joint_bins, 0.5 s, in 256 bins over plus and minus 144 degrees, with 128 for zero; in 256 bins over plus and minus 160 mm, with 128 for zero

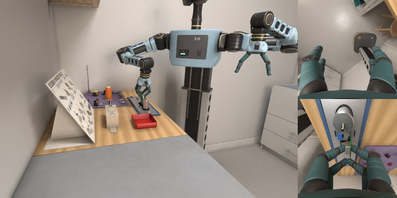R joints 54 57 -77 126 -110 106 -70, 309 -237 89, -22 -26 -94, 75 -66 1, 6, tips 19 -9 130, 19 13 130, -19 5 128, -19 -5 128. L joints 97 103 -75 138 -75 106 -54, 285 361 292, 0 0 -100, 0 -100 0, 112, tips 19 66 131, 19 -66 131, -19 -66 131, -19 66 131. Torso joints 753. Base. Camera 1278 377 406, -83 -48 -29, -51 86 2

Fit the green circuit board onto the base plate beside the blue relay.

128 128 128 128 128 128 128 0 128 128 128 128 128 128 128 128 128 128 128 128 128 128 128 128 128 128 128 255 128 128 128 128 128 128 128 128 128 128 128 128 128 128 128 128
